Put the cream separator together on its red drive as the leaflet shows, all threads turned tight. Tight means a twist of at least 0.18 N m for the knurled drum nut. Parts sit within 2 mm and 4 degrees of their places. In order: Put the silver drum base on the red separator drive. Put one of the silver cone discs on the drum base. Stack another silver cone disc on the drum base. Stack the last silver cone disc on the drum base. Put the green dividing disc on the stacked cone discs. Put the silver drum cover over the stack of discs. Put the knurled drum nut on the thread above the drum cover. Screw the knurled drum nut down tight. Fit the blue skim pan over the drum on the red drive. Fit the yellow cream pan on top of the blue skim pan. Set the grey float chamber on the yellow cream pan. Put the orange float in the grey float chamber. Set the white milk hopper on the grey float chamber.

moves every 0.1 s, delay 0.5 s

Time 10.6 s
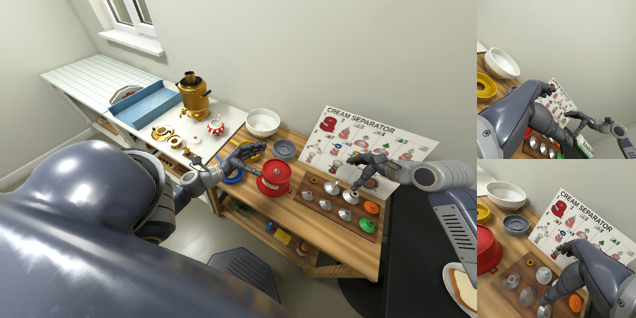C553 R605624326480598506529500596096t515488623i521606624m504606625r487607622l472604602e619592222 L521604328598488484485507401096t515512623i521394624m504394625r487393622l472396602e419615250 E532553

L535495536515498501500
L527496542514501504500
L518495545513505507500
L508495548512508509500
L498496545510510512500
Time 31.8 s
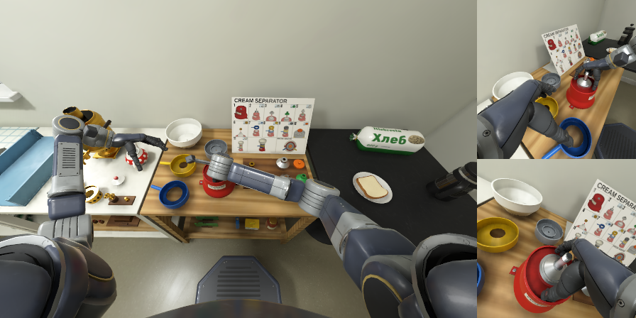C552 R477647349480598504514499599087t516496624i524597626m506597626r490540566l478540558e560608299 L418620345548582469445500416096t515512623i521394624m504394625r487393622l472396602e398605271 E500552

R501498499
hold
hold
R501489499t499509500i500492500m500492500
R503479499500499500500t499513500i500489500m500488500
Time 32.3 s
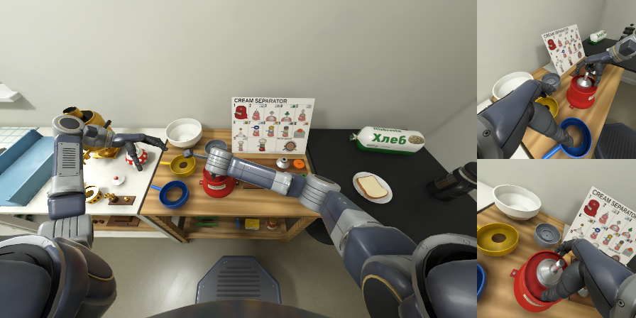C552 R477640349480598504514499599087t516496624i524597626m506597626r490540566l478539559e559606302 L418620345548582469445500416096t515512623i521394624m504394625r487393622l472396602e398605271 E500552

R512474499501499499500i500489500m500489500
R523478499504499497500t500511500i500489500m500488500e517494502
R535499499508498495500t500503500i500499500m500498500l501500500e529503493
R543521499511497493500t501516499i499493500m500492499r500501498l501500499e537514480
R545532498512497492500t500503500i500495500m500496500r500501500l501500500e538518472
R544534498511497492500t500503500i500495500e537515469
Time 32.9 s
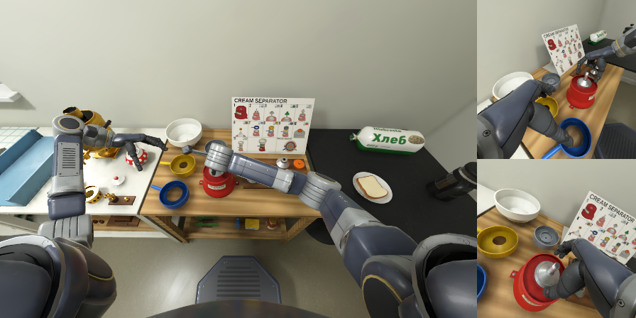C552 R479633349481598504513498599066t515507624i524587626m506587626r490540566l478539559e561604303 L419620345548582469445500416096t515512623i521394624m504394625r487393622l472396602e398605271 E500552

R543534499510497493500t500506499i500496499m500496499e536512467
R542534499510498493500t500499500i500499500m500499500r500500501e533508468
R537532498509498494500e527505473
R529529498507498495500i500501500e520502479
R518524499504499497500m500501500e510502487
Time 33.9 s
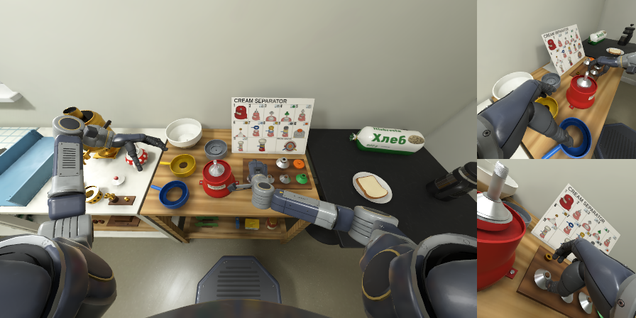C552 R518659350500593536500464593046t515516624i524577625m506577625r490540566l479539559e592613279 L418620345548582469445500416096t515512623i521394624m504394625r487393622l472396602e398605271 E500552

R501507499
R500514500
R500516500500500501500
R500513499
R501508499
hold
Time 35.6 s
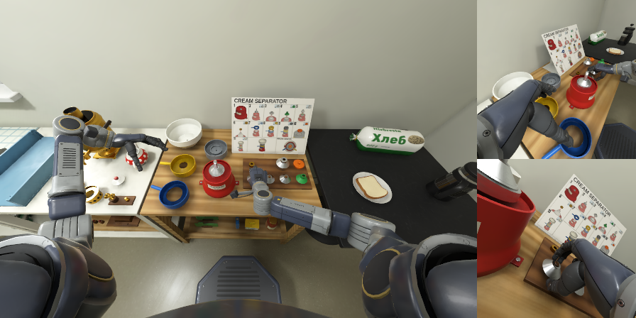C552 R519668351500593536500464593040t515519624i524575625m506574625r490540566l479539559e590615277 L418620345548582469445500416096t515512623i521394624m504394625r487393622l472396602e398605271 E500552

Rl500500498
Rt500504499m500497499r500501498
Ri500497500r500501498
hold
Rl500501499
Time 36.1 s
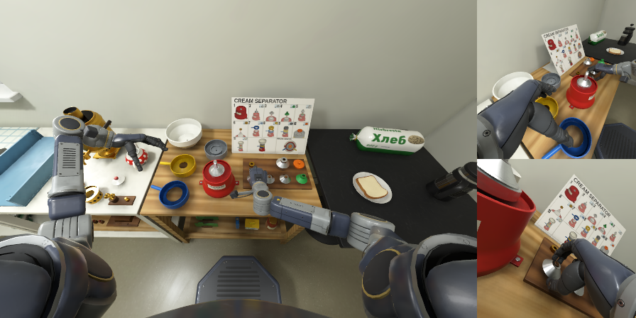C552 R519669351501593537500463593038t515521625i524574625m506574625r490540563l479540557e590615277 L418620345548582469445500416096t515512623i521394624m504394625r487393622l472396602e398605271 E500552

R500499499
R500498499
R501496499
R501495499
R501494499
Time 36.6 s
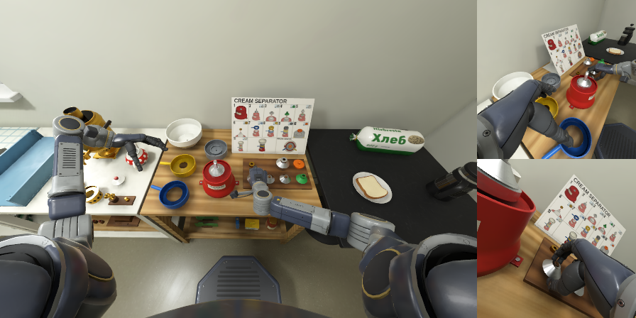C552 R519669351501593537500463593038t515521624i524574626m506573625r490541561l479540556e590615277 L418620345548582469445500416096t515512623i521394624m504394625r487393622l472396602e398605271 E500552

R501491499e503496504
R501483499e505494506
R500474499
R500463499
R499454498e505490510
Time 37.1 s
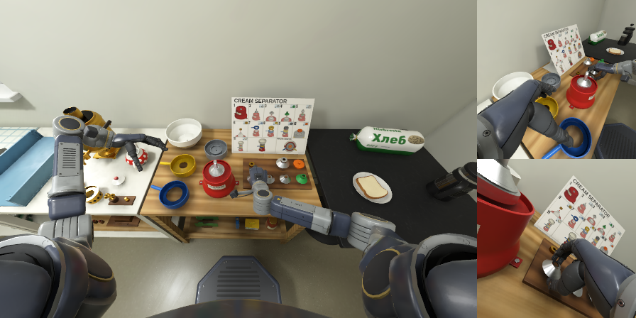C552 R519667351501593537500463593037t515521624i524573626m506573625r490541561l478541555e590615277 L418620345548582469445500416096t515512623i521394624m504394625r487393622l472396602e398605271 E500552

R496450498e501489515
R491450498e495490518
R484453498501500500500e487491522
R478456497e480491527
R469464496501500500500e470493530
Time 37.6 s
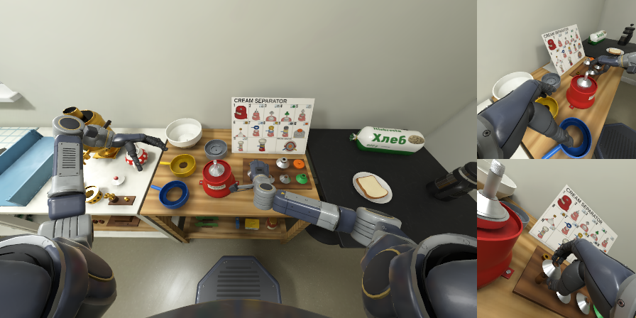C552 R518650350500593537500463593037t515521624i524573626m506573625r490541561l478541555e593611280 L418620345548582469445500416096t515512623i521394624m504394625r487393622l472396602e398605271 E500552

R460473495502500500500e461494530
R454485495502500500500e455494526
R451494495502500500500t501504500i499498499e453495521
R452499495502500500500e454495516
R456501494502500501500e458494511
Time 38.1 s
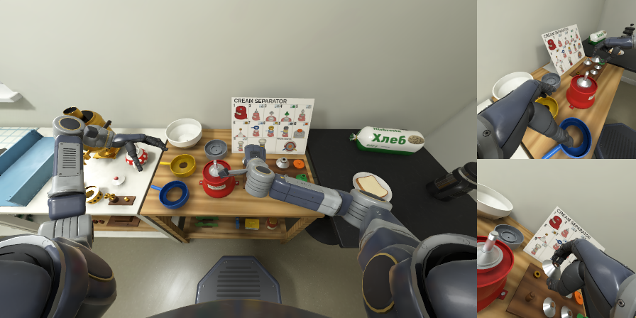C552 R510628350500593538500462593037t515521624i524573626m506573625r490541561l478541555e588607290 L418620345548582469445500416096t515512623i521394624m504394625r487393622l472396602e398605271 E500552

R468503495
R480506497
R492505498
R499501499
hold
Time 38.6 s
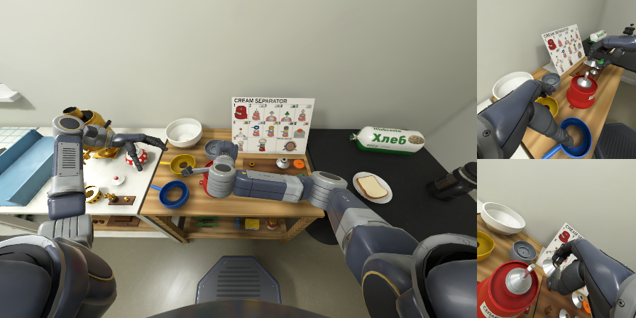C552 R482622347501591541500459591037t515521624i524573625m506573625r490541561l478541555e559603304 L418620345548582469445500416096t515512623i521394624m504394625r487393622l472396602e398605271 E500552

R501499499
hold
hold
R501505500
R502510501
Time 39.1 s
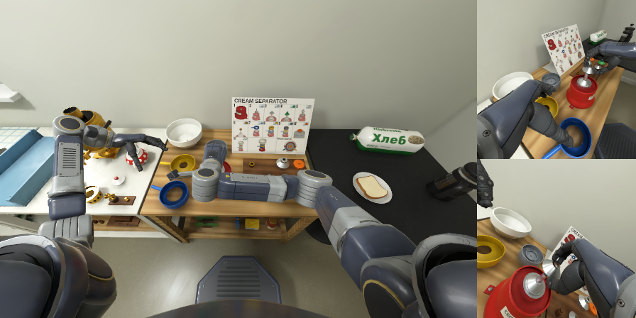C552 R477624346500591541500459591037t515521624i524573625m506573625r490541561l478541555e554603304 L419620345548582469445500416096t515512623i521394624m504394625r487393622l472396602e398605271 E500552

R502512501
R501512500
R501511499
R501509499
R501508499
R501507499
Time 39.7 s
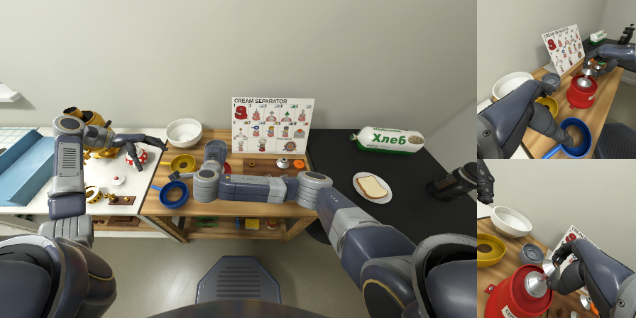C552 R477628347500591541500459591037t515521624i524573625m506573625r490541561l478541555e555604303 L418620345548582469445500416096t515512623i521394624m504394625r487393622l472396602e398605271 E500552

R501507499
R501507499e501500501
R501508499
R501507499
R501507499
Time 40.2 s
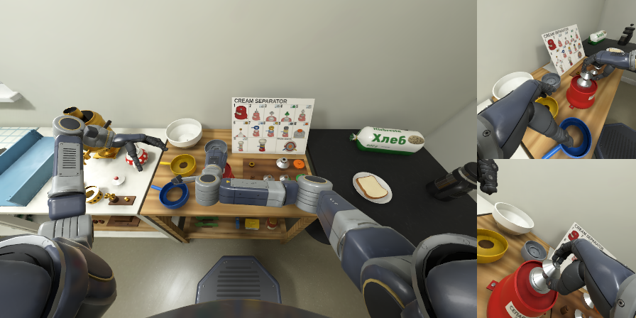C552 R477633347500591541500459591037t515521624i524573625m506573625r490541561l478541555e556606301 L418620345548582469445500416096t515512623i521394624m504394625r487393622l472396602e398605271 E500552

R501507499
R501507499
R501507499
R501504499
hold
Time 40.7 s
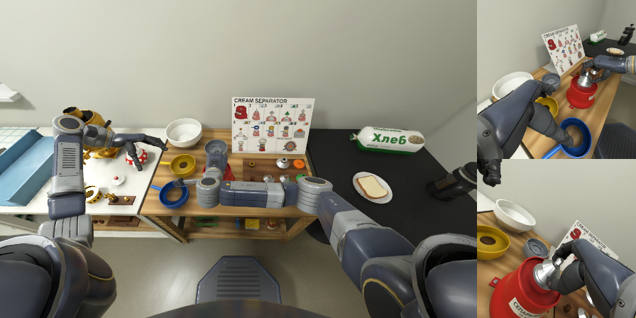C552 R477637347500591541500459591037t515521624i524573625m506573625r490541561l478541555e556607301 L419620345548582469445500416096t515512623i521394624m504394625r487393622l472396602e398605271 E500552

hold
Rt500502500i500499500m500499500
Rt499500500i500499500m500499500
Rt500498500i500502500m500502500
Rt500497500i500503500m500503500
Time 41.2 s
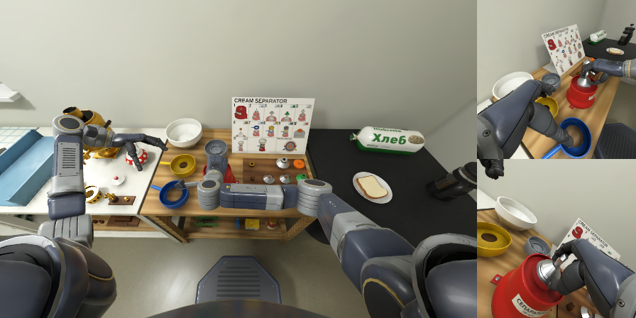C552 R477640347500591541500459591037t515521624i524573625m506573625r490541561l478541555e556608300 L418620345548582469445500416096t515512623i521394624m504394625r487393622l472396602e398605271 E500552

Rt500496500i500505500m500505500
Rt500495500m500505500r500500501l500500501
R501500499t500495500i500503500r500499503l500500502
Rr500499504
Rt500499500r500499503l500500502
Rr500500502
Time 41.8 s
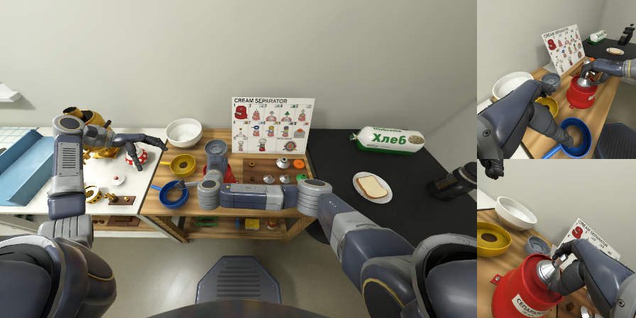C552 R477640347500591541500459591043t515518625i524576625m506576625r490541561l478541555e556608300 L418620345548582469445500416096t515512623i521394624m504394625r487393622l472396602e398605271 E500552

Rr500500502l500500501
hold
R501493499l501499502
R501482499
R509474499l500499501e506492507
R522471500e518492505
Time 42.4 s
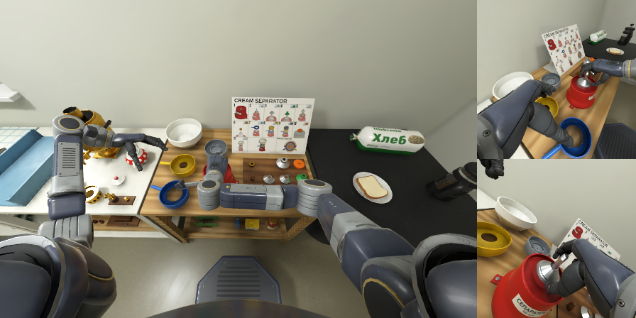C552 R477641347500591541500459591050t515514625i524579625m506579625r490540565l478541558e556608299 L418620345548582469445500416096t515512623i521394624m504394625r487393622l472396602e398605271 E500552

R536482502e532498497
R547504502499500500500e544506486
R553520502l501500500e550510476
R554525502499500500500e551508471
R553527502498500499500e548503469
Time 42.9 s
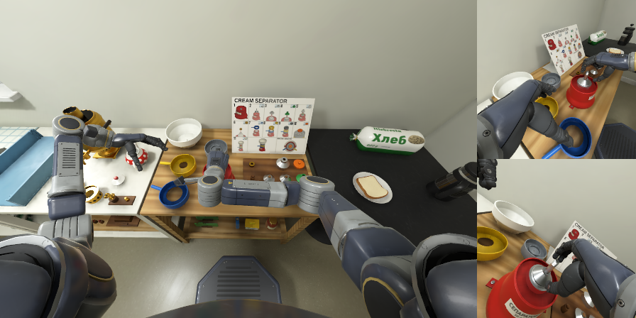C552 R480632347500591541500459591050t515514625i524579625m506579625r490540566l479539559e557606301 L419620345548582469445500416096t515512623i521394624m504394625r487393622l472396602e398605271 E500552

R553527502e546498469
R553526502499500500500e543494469
R554526503e540490470
R551526503498500500500e534488472
R545526502e526489476
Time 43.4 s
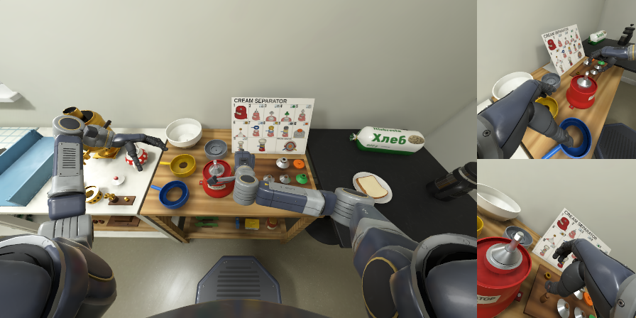C552 R508640349500592539500461592050t515514625i524579625m506579625r490540566l479539559e586609289 L418620345548582469445500416096t515512623i521394624m504394625r487393622l472396602e398605271 E500552

R533524501e516493483
R517520500
R506514500
R501507499
R500501499
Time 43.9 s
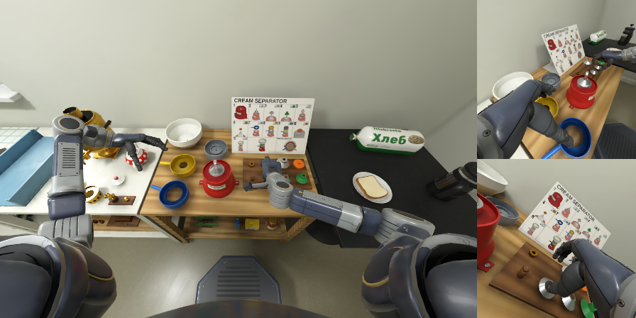C552 R535655351500593537499463593050t515514625i524579625m506579625r490540566l479539559e606604273 L418620345548582469445500416096t515512623i521394624m504394625r487393622l472396602e398605271 E500552

hold
hold
hold
hold
hold
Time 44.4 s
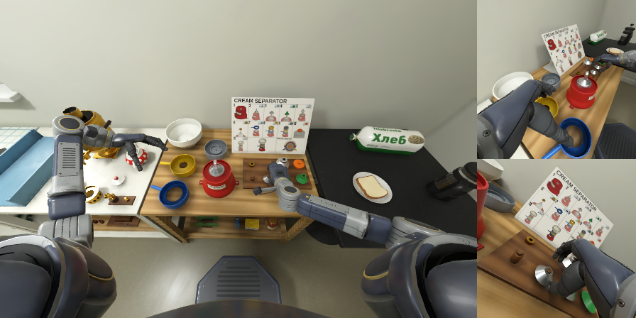C552 R539661351500593537499463593050t515514625i524579625m506579625r490540566l479539559e607605270 L418620345548582469445500416096t515512623i521394624m504394625r487393622l472396602e398605271 E500552

R500499500
hold
R500500499
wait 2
R500507498t500501500
R500514498t500506499i500498500m500498500r500500499
R500516497499501501500t500501500i500500501m500500501r499500500
R501514497t500506499i500497500m500497500r500500499
R501509498t500499500i500499500m500499500r500500501
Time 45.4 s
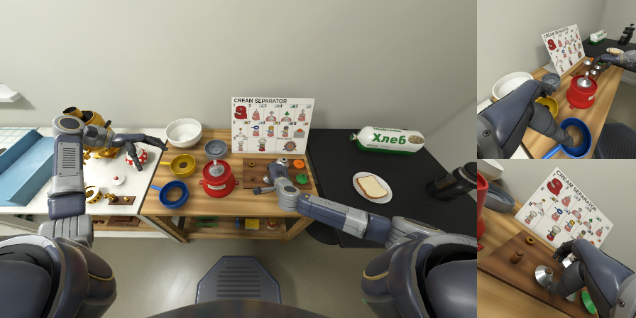C552 R539661351500593537499463593050t515514625i524579625m506579625r490540566l479539559e607605270 L418620345548582469445500416096t515512623i521394624m504394625r487393622l472396602e398605271 E500552

R500503499t500499500i500500499m500499500
Ri500501500m500501500
hold
Rt500498501
Rt500497500
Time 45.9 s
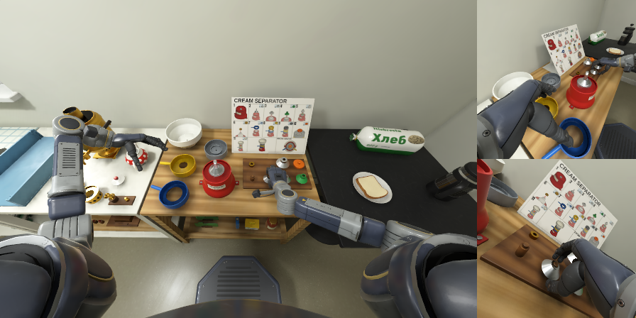C552 R539668350500593536501464593043t515518624i524577625m506577625r490540566l479539559e605608268 L418620345548582469445500416096t515512623i521394624m504394625r487393622l472396602e398605271 E500552

Rt500503500i500496500m500496500
Rt500505500i500495500m500495500
Rt500505500i500495500m500495500
Rt501500500i500499500m500499500
Rt500502500i500499500m500499500r500500498l500500499
Rm500499499r500500497l500500498
Rt500504499i500497499m500497499l500500497
Rr500500497
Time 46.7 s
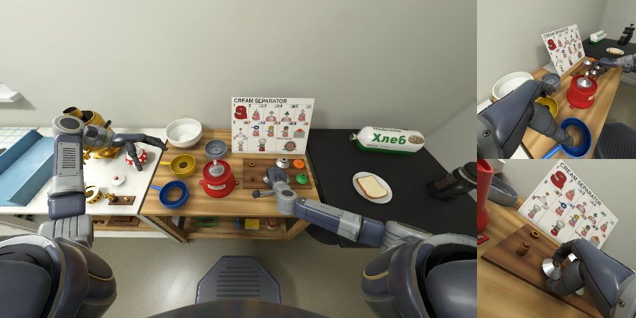C552 R539668350500593536501464593041t515519624i524575625m506575625r490540567l479539559e605608268 L418620345548582469445500416096t515512623i521394624m504394625r487393622l472396602e398605271 E500552

Ri499496500l500501498
Rt500503500m500497500r500501498
hold
Rr499501498
R501499499
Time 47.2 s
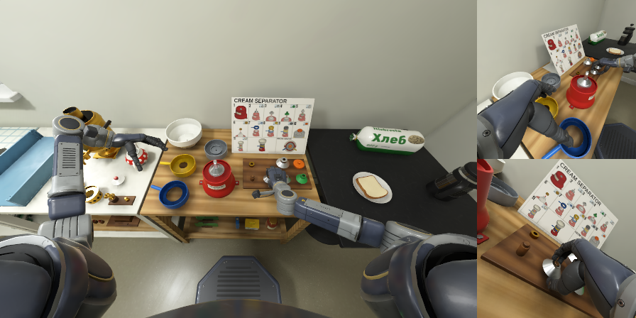C552 R539668350500593536501464593037t515521624i524574625m506574625r490540563l479539557e605608268 L418620345548582469445500416096t515512623i521394624m504394625r487393622l472396602e398605271 E500552

R501498499
R501497499
R501495499
R500493499
R500490499e503494505
R500484499
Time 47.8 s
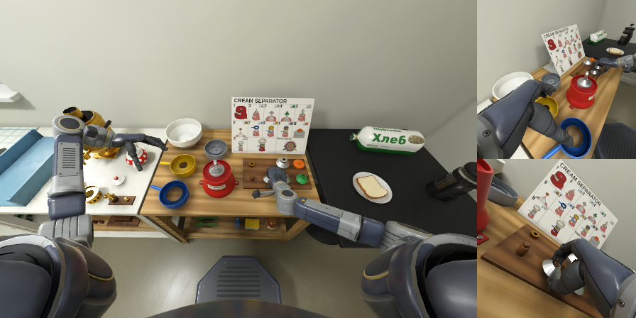C552 R539668350500593536500464593037t515521624i524573626m506573626r490541561l478540555e605608268 L418620345548582469445500416096t515512623i521394624m504394625r487393622l472396602e398605271 E500552

R501476499
R500465499
R498456499e508484510
R494452499e506483515
R490453499e501486518
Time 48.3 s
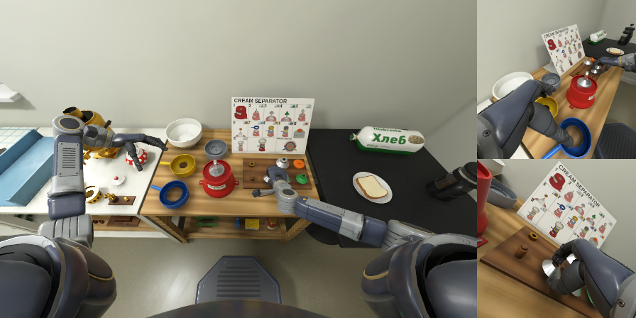C552 R539665350500593536501464593037t515521624i523573626m506573625r490541561l478540555e606606269 L418620345548582469445500416096t515512623i521394624m504394625r487393622l472396602e398605271 E500552

R483455498501500500500e494491522
R475459497e486495528
R467465497e476500533
R461472497501500500500e468502535
R456481497502500500500e461504535
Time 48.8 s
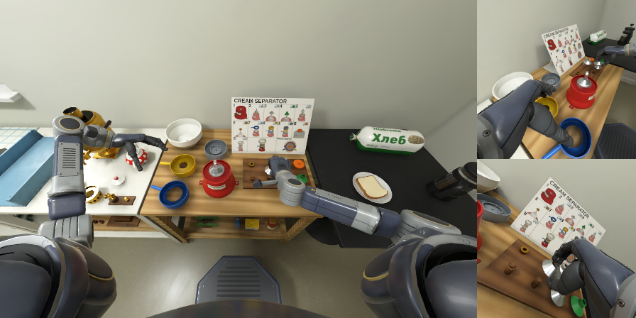C552 R537643350500593536501464593037t515521624i523573626m506573625r490541561l478540555e609598275 L418620345548582469445500416096t515512623i521394624m504394625r487393622l472396602e398605271 E500552

R454489497e456504533
R453495496502500500500e454503529
R452498496e452502525
R452499496e451501521
R452499496502499500500e451499516
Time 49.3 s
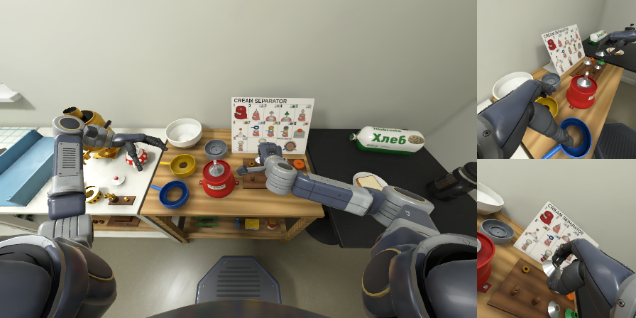C552 R520624349500593537500463593037t515521624i523573626m506573625r490541561l478540555e595598293 L418620345548582469445500416096t515512623i521394624m504394625r487393622l472396602e398605271 E500552

R454499496e453497512
R458500496e457496509
R469503497501500500500e469498505
R482506498e482500501
R493504498
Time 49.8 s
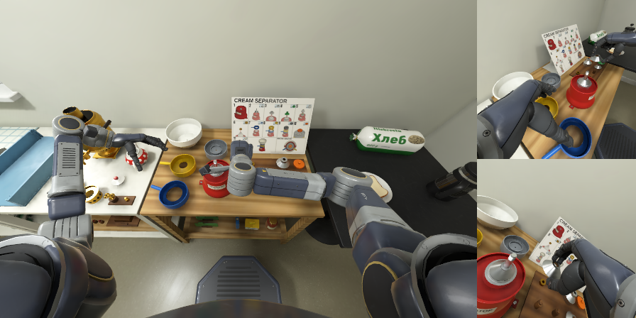C552 R497622348500592539500461592037t515521624i523573626m506573625r490541561l478540555e574598304 L418620345548582469445500416096t515512623i521394624m504394625r487393622l472396602e398605271 E500552

hold
hold
hold
hold
R501505500
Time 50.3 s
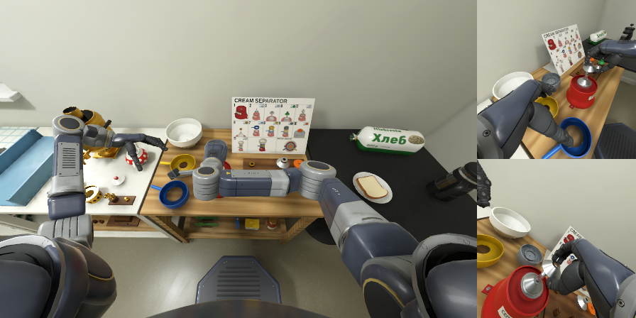C552 R477624346501591541500459591037t515521624i523573626m506573625r490541561l478540555e555597307 L419620345548582469445500416096t515512623i521394624m504394625r487393622l472396602e398605271 E500552

R502511501
R502513501
R501512500
R500510499
R501509498
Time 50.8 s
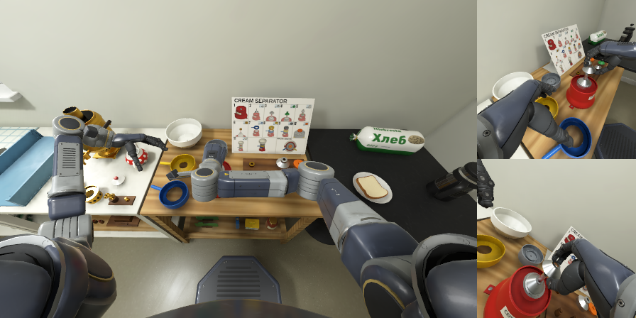C552 R477625346500591541500459591037t515521624i523573626m506573625r490541561l478540555e555598307 L419620345548582469445500416096t515512623i521394624m504394625r487393622l472396602e398605271 E500552

R501508499
R501507499
R501506499e500500500
R501506499e500499500
R501506499
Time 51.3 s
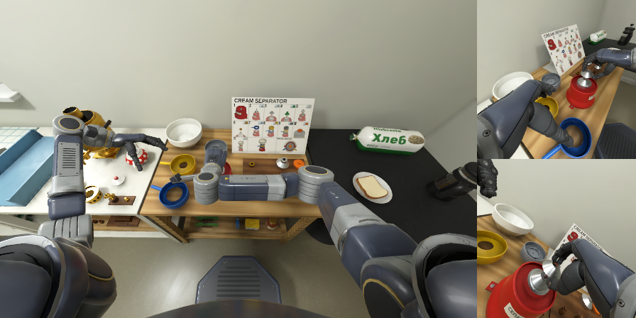C552 R477631347500591541500459591037t515521624i523573626m506573625r490541561l478540555e555601305 L419620345548582469445500416096t515512623i521394624m504394625r487393622l472396602e398605271 E500552

R501507499
R501507499
R501507499
R501507499
R501506499
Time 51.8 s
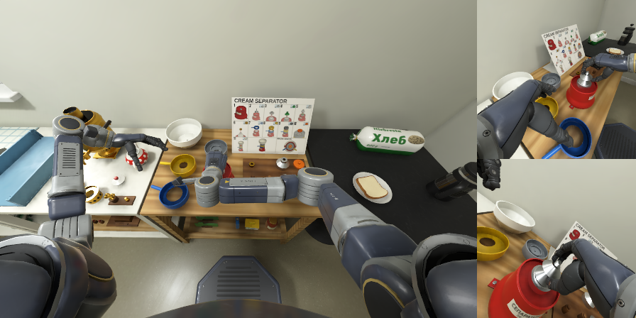C552 R477636347500591541500459591037t515521624i523573626m506573625r490541561l478540555e556602305 L418620345548582469445500416096t515512623i521394624m504394625r487393622l472396602e398605271 E500552

R501503499
hold
hold
Rt500502500i500499500m500499500
Rt500501500i500499500m500499500
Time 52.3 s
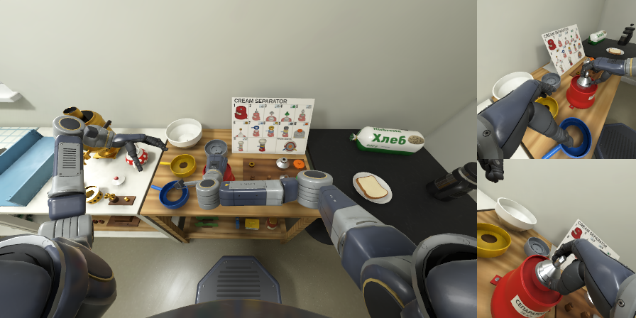C552 R477640347500591541500459591037t515521624i523573626m506573625r490541561l478540555e556603303 L418620345548582469445500416096t515512623i521394624m504394625r487393622l472396602e398605271 E500552

Rt500498500i500502500m500502500
Rt500497500i500503500m500503500
Rt500496500i500505500m500505500
Rt500495500i500506500m500506500r500500501l500500501
Ri500504500m500504500r500500502l500500502
Rr500500503
hold
Rr500500502l500500501
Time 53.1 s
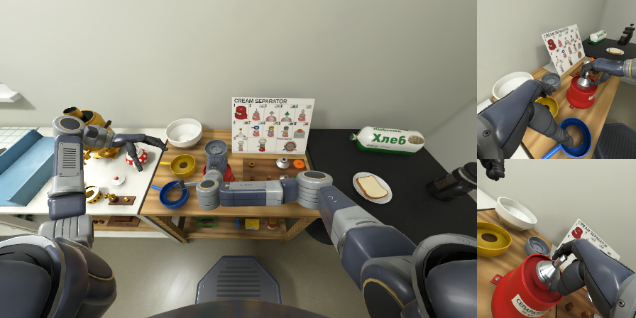C552 R477640347500591541500459591043t515518625i524576626m506576626r490541561l478540555e556603303 L418620345548582469445500416096t515512623i521394624m504394625r487393622l472396602e398605271 E500552

Rr500500502
Rl500500501
R501493499
R502482499r500499501l501499501
R511473500e509491507
R526471500e524491505
